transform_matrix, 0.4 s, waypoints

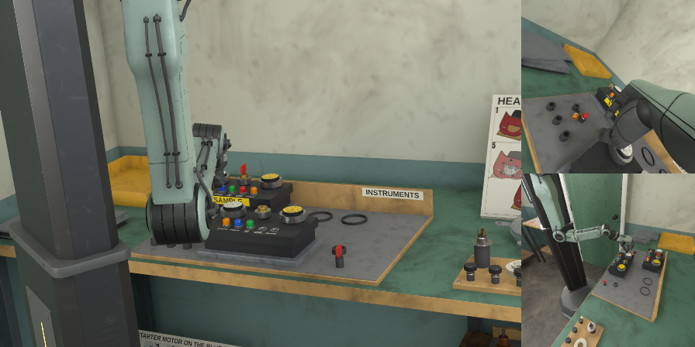R 337 440 121, 13 25 -96, 42 86 28, 11, tips 19 35 148, 20 78 150, 8 52 90, -13 48 80. Base. Camera -476 -1279 747, 47 83 -29, 85 -51 -9
matrix: -0.897 0.423 0.125 0.337 0.441 0.862 0.251 0.440 -0.002 0.280 -0.960 0.121; gripper: 0.011; thumb: 0.019 0.035 0.148; index: 0.020 0.078 0.150; middle: 0.008 0.052 0.090; ring: -0.013 0.048 0.080
base: 0.000 0.000 0.000

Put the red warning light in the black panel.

matrix: -0.897 0.418 0.144 0.327 0.442 0.850 0.287 0.486 -0.002 0.321 -0.947 0.104; gripper: 0.012; thumb: 0.019 0.034 0.149
